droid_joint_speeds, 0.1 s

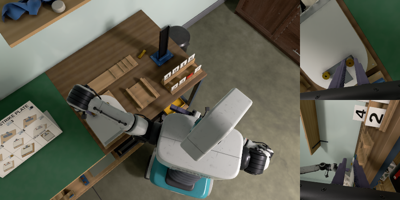R joints 21 32 -77 107 -6 11 -57, 301 144 102, 19 98 1, 1 1 -100, 22. L joints -3 132 -72 111 -26 25 156, 143 602 85, 0 0 -100, -49 87 0, 25. Torso joints 331. Base. Camera -155 145 1388, 34 10 -94, 27 -96 -1

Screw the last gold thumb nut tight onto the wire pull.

[0.00, 0.00, 0.00, 0.00, 0.00, 0.00, 0.00, 0.83, -0.02, -0.04, -0.02, 0.00, 0.01, -0.07, 0.02, 1.00, 0.000, 0.000, 0.000, 0.00]
